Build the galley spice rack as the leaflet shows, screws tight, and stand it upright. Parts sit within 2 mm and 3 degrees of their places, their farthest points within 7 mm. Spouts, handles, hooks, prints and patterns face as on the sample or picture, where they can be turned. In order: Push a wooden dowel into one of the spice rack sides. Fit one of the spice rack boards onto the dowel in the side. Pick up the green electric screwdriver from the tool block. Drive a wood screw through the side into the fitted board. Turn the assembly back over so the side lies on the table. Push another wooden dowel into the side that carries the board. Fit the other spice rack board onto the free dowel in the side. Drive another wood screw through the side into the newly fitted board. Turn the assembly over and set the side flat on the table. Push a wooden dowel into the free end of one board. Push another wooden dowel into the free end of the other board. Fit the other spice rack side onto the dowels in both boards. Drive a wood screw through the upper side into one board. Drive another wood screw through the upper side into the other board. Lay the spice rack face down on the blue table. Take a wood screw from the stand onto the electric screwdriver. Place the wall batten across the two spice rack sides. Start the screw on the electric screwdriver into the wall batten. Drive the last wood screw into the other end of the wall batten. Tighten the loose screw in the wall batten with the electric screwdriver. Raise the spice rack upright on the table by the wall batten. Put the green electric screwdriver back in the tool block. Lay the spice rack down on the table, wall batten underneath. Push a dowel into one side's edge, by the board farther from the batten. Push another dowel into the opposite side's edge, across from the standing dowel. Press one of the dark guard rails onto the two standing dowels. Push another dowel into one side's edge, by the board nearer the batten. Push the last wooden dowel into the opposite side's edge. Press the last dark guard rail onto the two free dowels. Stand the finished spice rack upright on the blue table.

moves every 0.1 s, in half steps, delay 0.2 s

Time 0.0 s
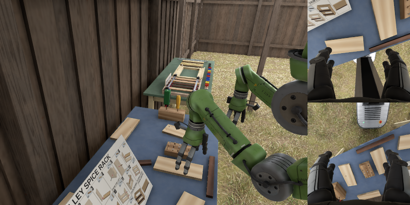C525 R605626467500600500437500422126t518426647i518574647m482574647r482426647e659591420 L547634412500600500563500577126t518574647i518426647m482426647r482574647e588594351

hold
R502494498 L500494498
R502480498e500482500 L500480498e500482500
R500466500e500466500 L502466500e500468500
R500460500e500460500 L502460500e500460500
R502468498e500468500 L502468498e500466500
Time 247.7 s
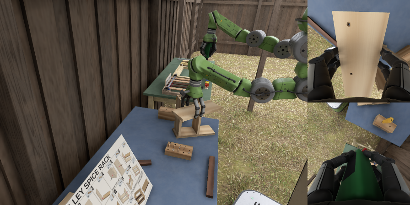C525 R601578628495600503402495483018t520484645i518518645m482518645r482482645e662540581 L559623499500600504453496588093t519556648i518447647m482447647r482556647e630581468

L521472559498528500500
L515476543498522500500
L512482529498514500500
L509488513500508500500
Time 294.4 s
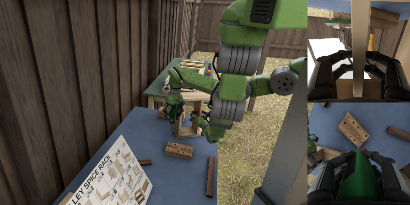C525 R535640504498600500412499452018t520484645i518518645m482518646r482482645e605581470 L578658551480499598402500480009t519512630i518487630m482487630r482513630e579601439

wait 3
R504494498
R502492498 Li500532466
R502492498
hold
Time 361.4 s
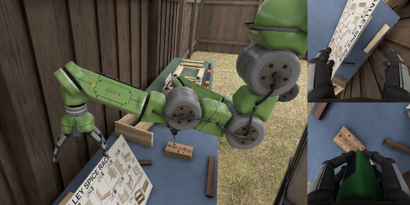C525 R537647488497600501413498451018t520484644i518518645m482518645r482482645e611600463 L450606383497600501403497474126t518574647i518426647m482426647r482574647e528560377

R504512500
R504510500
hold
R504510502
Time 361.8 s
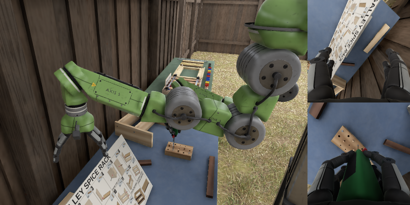C525 R537650488496600501413497451018t520484644i518518645m482518645r482482645e612601463 L450606383497600502403497474126t518574647i518426647m482426647r482574647e528560377

hold
R504506502500502500500
hold
hold
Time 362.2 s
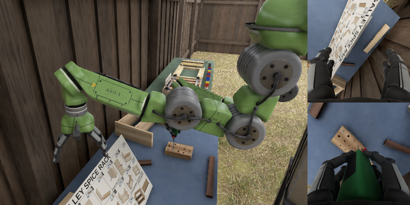C525 R537651488496600501413497451018t520484644i518518645m482518645r482482645e611601463 L450606383497600502403497474126t518574647i518426647m482426647r482574647e528560378

R506504502
R506500500
R504492500
R504484500
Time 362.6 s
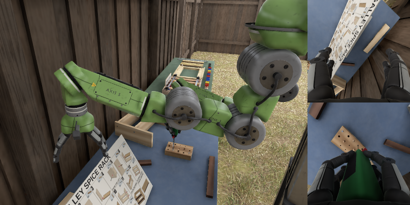C525 R537651488496600501413497451018t520484644i518518645m482518645r482482645e611601463 L450606383497600502403497474126t518574647i518426647m482426647r482574647e528560378

R502476502
R504470500
R504468500
R502466500
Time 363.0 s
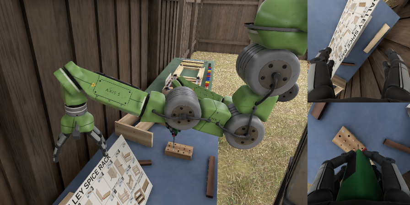C525 R537648488497600501413498451018t520484644i518518645m482518645r482482645e612600463 L450606383497600501403497474126t518574647i518426647m482426647r482574647e528560378

R496470504
R492474507
R487478509
R487482509
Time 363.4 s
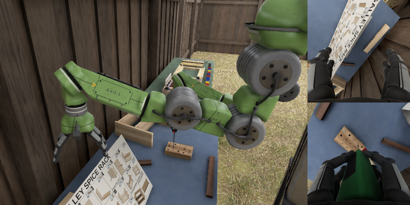C525 R537642488496600501413497451018t520484644i518518645m482518645r482482645e610598463 L450606383497600502403497474126t518574647i518426647m482426647r482574647e528560377

R492490507
hold
hold
R504496500
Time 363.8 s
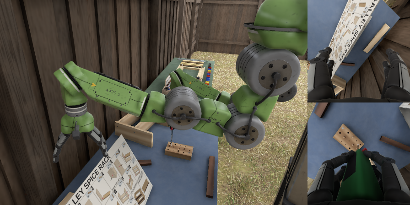C525 R534639490497600501413498451018t520484644i518518645m482518645r482482645e607596464 L450606383497600501403497474126t518574647i518426647m482426647r482574647e528560377

R504494502t498529484m501459475 L506498498t500497500i500503500m500503500r500497500
R502480506502502504500 L509496483498496504500t500491500i500509500m500508500r500492500
R503466512507506508500 L513494465498492506500t500488500i500512500m500512500r500489500
R505458534511514509500e502494500 L520496448497488510500t500489500i500511500m500511500r500490500e527528484
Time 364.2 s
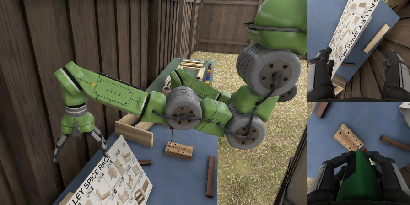C525 R534639490497600501413498451018t520484644i518518645m482518645r482482645e607596464 L450606383497600502403497474126t518574647i518426647m482427647r482573647e528560377

R509456560511520509500e499490512 L527496434495486512500t500492500i500511500m500511500r500490500
R513454585511522509500e494486521 L536496419495482514500t500494500i500511500m500511500r500490500
R516450601511524507500 L543494408495480516500t500495500i500511500m500511500r500490500
R524448608509524507500 L551496404493476519500t500495500i500511500m500511500r500490500
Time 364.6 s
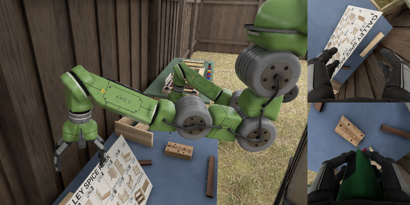C525 R535631499490599509408495461018t520484644i518518645m482518645r482482645e608595465 L454605371488599498407488465101t518559647i518442647m482442647r482559647e534565374

R532444608509524507500 L557492401494474521500t500493500i500511500m500511500r500490500
R542442605509524507500 L561490405495474518500t500492500i500511500m500511500r500490500
R550442602509524507500 L566488413497474516500t500492500i500505500m500504500r500490500
R554440600509524509500 L562488425497476514500t500492500i500505500m500505500r500496500
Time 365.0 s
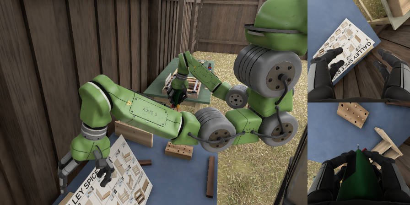C525 R540620522487598517403491477018t520484644i518518645m482518645r482482645e606591472 L464604350475596492417474450081t518552647i518455647m482455647r482547647e548571370

R558440598507524510500 L557486437499478512500t500492500r500495500
R558440596507524510500 L548486450501482508500t500499500i500506499m500506499r500494499
R557438594509524509500 L541486459500486506500t500484497i500528493m500528493r500471493
R557438590507522508500 L532488469500488504500t500496500i500501500m500501500r500499500
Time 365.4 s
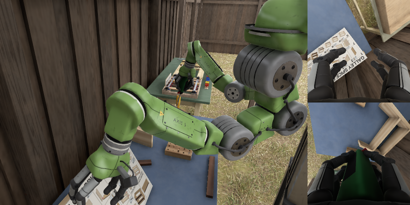C525 R551608544484596524401486494018t520484644i518518645m482518645r482482645e607587480 L476601335467593486430466437065t518542647i518461647m482461647r482540647e560577369

R557438586507522508500 L522492478500492502500t500486498i500513498m500513498r500487498
R554442578505520508500 L513494487500496502500t500504501i500486503m500486503r500514503
R549448566502518506500 Lr500510501
R542454553502516504500 Lt500507501
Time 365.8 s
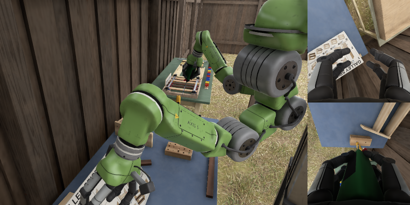C525 R561597561483594530402480508018t520484644i518518645m482518645r482482645e608582490 L481599329465592484435464433046t518534646i518472645m482472645r482528646e564578369

R533460542502514504500
R526468530500510502500e506474522
R520476521500506502500e505478516
R513486509
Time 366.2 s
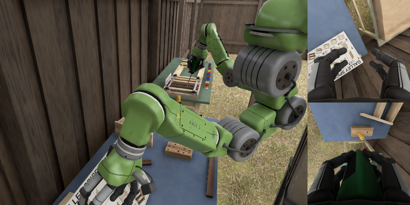C525 R570587574483593533405476520018t520484644i518518645m482518645r482482645e609576499 L482599329465592484436464432059t518538647i518463647m482463647r482538647e564578369

R504494500500502500500
L502500498
hold
hold
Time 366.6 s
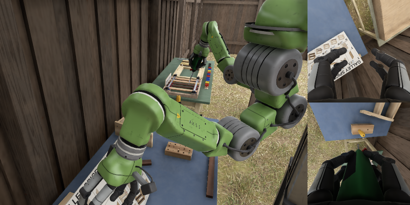C525 R572585577484593533405476522018t520484644i518518645m482518645r482482645e610573501 L482599329465592484436464432059t518538647i518463647m482462647r482538647e564578369

hold
hold
R502496496 L504500496
hold
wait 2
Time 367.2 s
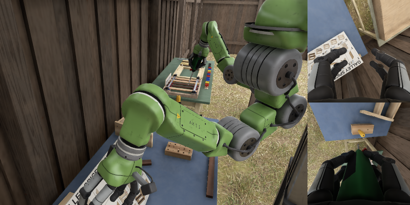C525 R572585577484593533405476522018t520484644i518518645m482518645r482482645e610573501 L482599329465592484436464432059t518538647i518463647m482462647r482538647e565578369

R502494496 L502496498 B500503499
B502512494
B505525486
B508538479
R489492487 B510548474
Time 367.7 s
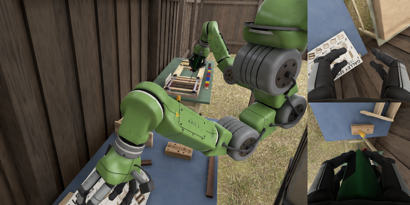C525 R572585576484593533406476523018t520484644i518518645m482518645r482482645e609573499 L481598329465592484436464433059t518538647i518463647m482462647r482538647e563578368

B512554471
B513557469
B512555470
B511550473
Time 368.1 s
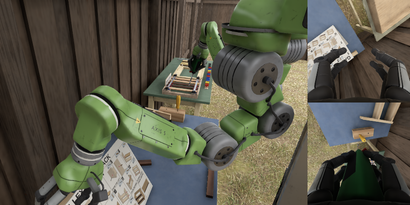C525 R569584563487593535408476530018t520484644i518518645m482518645r482482645e602573487 L458599325464592488430464438059t518538647i518463647m482462647r482538647e546578359

B509541477
B507531482
B504518489
hold
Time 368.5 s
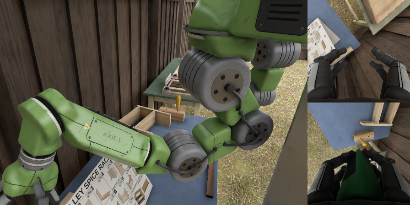C525 R566584553490593536410476537018t520484644i518518645m482518645r482482645e592573474 L437599323463592490425464444059t518538647i518463647m482462647r482538647e527578351

hold
hold
hold
hold
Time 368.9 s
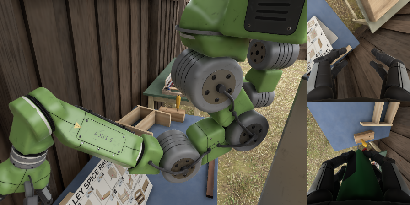C525 R567585552490593535411476538018t520484644i518518645m482518645r482482645e591573471 L434599324463592491425464445059t518538647i518463647m482462647r482538647e523578349

hold
hold
hold
hold
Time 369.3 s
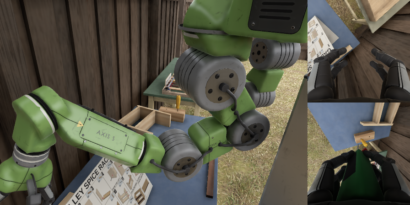C525 R567585552490593535411476538018t520484644i518518645m482518645r482482645e591573471 L434599324463592491425464445059t518538647i518463647m482462647r482538647e523578349

hold
L495508510500506498500
L482522521500512496500
L468540533499518492500
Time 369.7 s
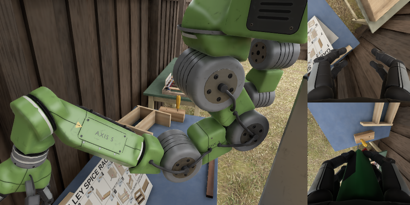C525 R566585552490593535411476538018t520484644i518518645m482518645r482482645e590573471 L434599324463592491425464445059t518538647i518463647m482462647r482538647e522578349

L459554541499522490500
L454566556499526488500
L453574568499532488500
L458582575499534486500
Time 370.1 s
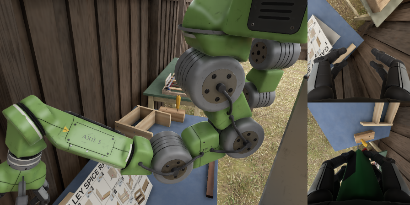C525 R567585552490593535411476538018t520484644i518518645m482518645r482482645e590573471 L427608333468595495416469456059t518538647i518463647m482462647r482538647e518579349

L466586579499536486500
L474590578497536488500
L480596578497536488500
L486600575497536488500
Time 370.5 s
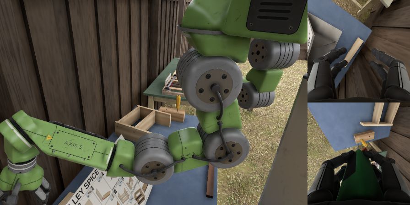C525 R566585552490593535411476538018t520484644i518518645m482518645r482482645e590573471 L419626349478598500405478480059t518538647i518463647m482462647r482538647e508582351

L488600573497536488500
L490600573497534488500
L487596569497534490500
L485588561497532490500
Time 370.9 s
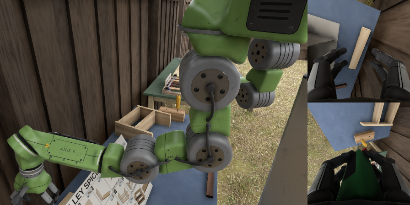C525 R567585552490593535411476538018t520484644i518518645m482518645r482482645e591573471 L415647366488599502401488506059t518538647i518463647m482462647r482538647e501587356

L484578549497528490500
L485566533499522490500
L487554519499518492500
L492540507
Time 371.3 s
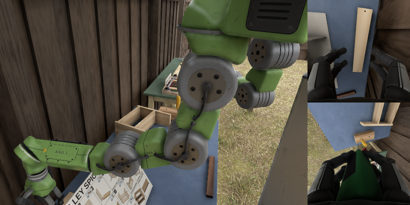C525 R566585552490593535411476538018t520484644i518518645m482518645r482482645e591573471 L413663377496600501403496525059t518538647i518462647m482462647r482538647e490588361

L500530500500504500500
L504516498
hold
hold
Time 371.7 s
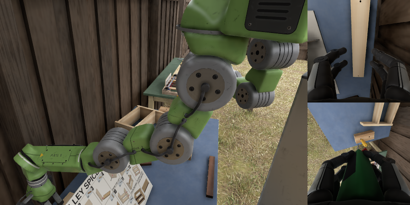C525 R566585552490593535411476538018t520484644i518518645m482518645r482482645e591573471 L411673380501600500406501533059t518538647i518462647m482462647r482538647e483587364

L502500498
hold
L502502498
L502512498
